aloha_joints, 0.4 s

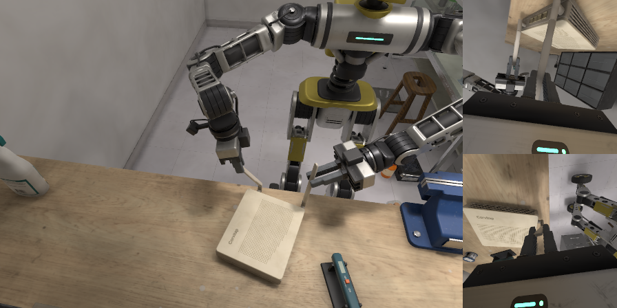R joints 64 54 -47 86 -94 105 111, 477 -310 112, -3 24 -97, -99 -12 0, 14. L joints 106 12 -132 94 -69 -21 -3, 501 -127 126, 34 -89 -30, 93 36 0, 14. Torso joints 441. Camera 936 -241 675, -66 -13 -74, -17 98 -2
[1.855, 0.204, -2.309, 1.647, -1.209, -0.366, -0.057, 0.13, 1.117, 0.938, -0.825, 1.508, -1.634, 1.828, 1.940, 0.13, 0.441]

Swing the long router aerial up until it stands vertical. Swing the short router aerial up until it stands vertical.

[1.855, 0.201, -2.309, 1.643, -1.212, -0.359, -0.054, 0.12, 1.465, 0.758, -1.332, 1.703, -1.850, 1.958, 2.319, 0.12, 0.440]
